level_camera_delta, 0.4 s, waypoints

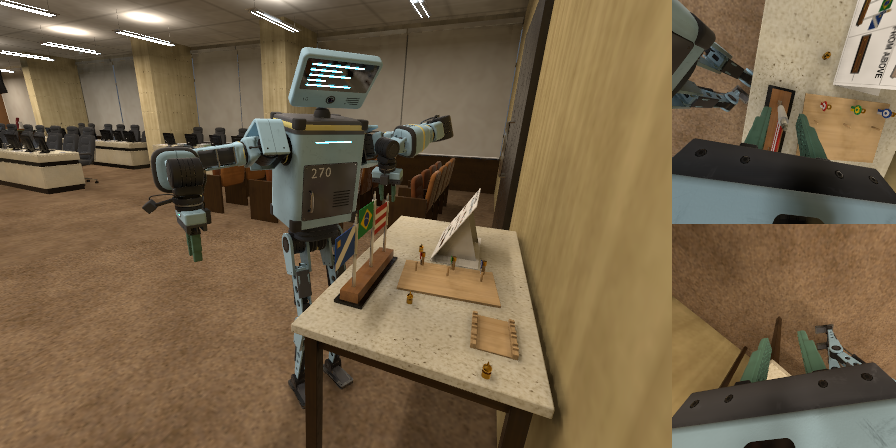R -356 329 754, 0 100 0, -59 0 81, 38. L 214 287 1251, 12 96 25, 90 0 -43, 36. Base. Camera 568, 1 31 95, 100 -2 0

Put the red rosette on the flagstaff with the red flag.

R500500500 L518447494498478501500 B500500500
